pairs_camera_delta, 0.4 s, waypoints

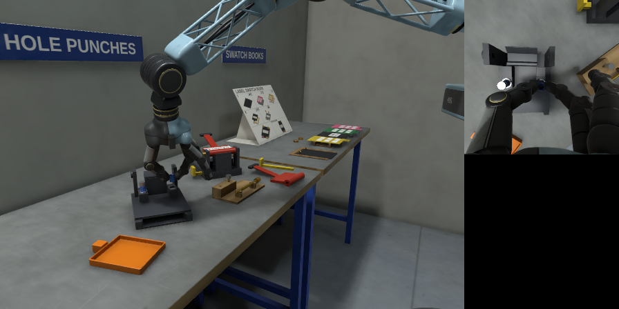R -164 52 867, -4 83 56, 95 -15 28, 10, tips 0 -18 175, 30 96 176, 0 15 178, -30 96 175. Base. Camera 378, -1 -96 -26

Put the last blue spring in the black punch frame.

position x=+1 y=+6 z=+2 rotation rx=+0.0 ry=-0.2 rz=+0.5 grip=-10 thumb thumb_x=+0 thumb_y=+3 thumb_z=-2 index index_x=+0 index_y=+2 index_z=-1 middle middle_x=+0 middle_y=-5 middle_z=-2 ring ring_x=+0 ring_y=+2 ring_z=-1 | base forward=+0 left=+0 turn_left=+0.0
